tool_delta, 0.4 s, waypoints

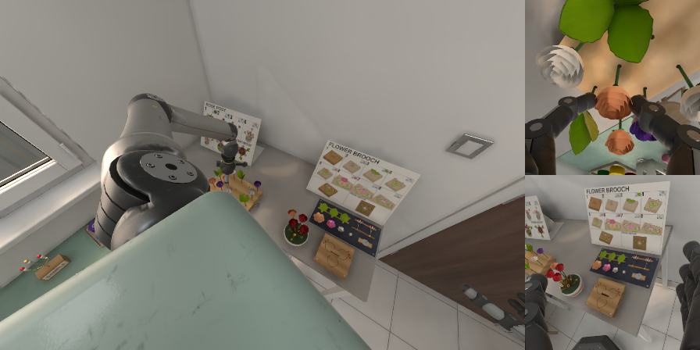R 473 424 22, -4 44 90, 97 24 -7, 126, tips 0 -75 145, 23 74 147, 0 74 147, -23 74 147. L -195 751 570, -22 97 7, 9 9 -99, 30, tips 0 26 145, 23 -97 134, 0 -22 146, -23 -97 134. Base. Head 49 52. Camera 866, 0 79 61, 100 0 0

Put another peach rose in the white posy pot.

R500500500500500500500 L494498474500500500485t500490497i500510507m500515495r500508506 B500500500 E499499
